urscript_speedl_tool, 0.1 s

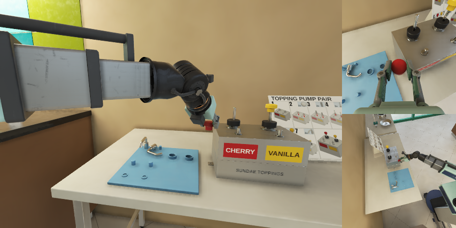R 128 129 518, 41 59 70, 86 0 -51, 35. Base. Camera 1100, 0 19 98, 100 -1 0

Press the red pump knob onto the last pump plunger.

speedl(in_tool([0.203, 0.076, 0.081, 0.00, 0.00, 0.00]), a=5)
rq_move(188)
set_base([0.000, 0.000, 0.00])
